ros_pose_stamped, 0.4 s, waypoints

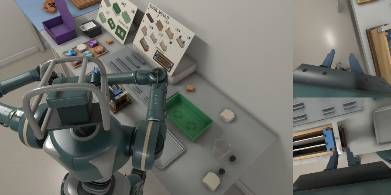R 387 50 123, 26 -20 -94, -63 -78 0, 25. L 391 365 146, 32 13 -94, 37 -93 0, 45. Base. Camera -284 -273 1087, 59 11 -80, 19 -98 1
right_pose: {position: {x: 0.3870, y: 0.0500, z: 0.1232}, orientation: {x: 0.930, y: -0.327, z: 0.158, w: 0.054}}
right_gripper: {position: 0.0253}
left_pose: {position: {x: 0.3912, y: 0.3647, z: 0.1458}, orientation: {x: -0.967, y: -0.184, z: -0.171, w: 0.035}}
left_gripper: {position: 0.0451}
base: {forward: 0.0000, left: 0.0000, turn_left: 0.000}

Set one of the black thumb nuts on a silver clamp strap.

right_pose: {position: {x: 0.3702, y: -0.1062, z: 0.1398}, orientation: {x: 0.981, y: -0.135, z: 0.129, w: 0.042}}
right_gripper: {position: 0.0503}
left_pose: {position: {x: 0.3911, y: 0.3644, z: 0.1461}, orientation: {x: -0.967, y: -0.184, z: -0.171, w: 0.035}}
